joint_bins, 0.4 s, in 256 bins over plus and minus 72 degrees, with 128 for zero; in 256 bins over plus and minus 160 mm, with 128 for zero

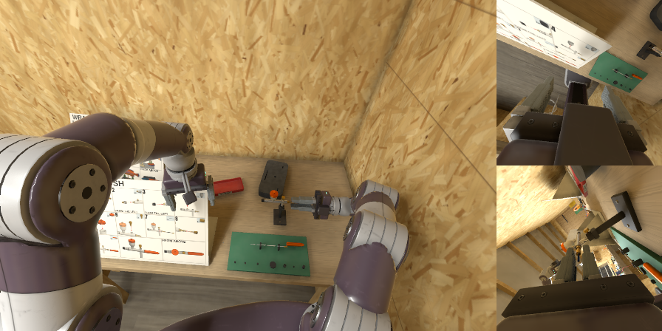R joints 40 75 24 54 -113 -101 -40, 471 -265 111, 25 97 0, -42 11 -90, 17. L joints -19 15 5 107 0 53 19, 407 71 291, 0 0 -100, 0 -100 0, 94. Torso joints 796. Base. Camera 22 -16 813, 68 -12 -72, -17 -99 0

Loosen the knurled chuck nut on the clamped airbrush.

128 132 119 134 128 128 212 45 128 128 128 128 128 128 128 255 128 128 128 128
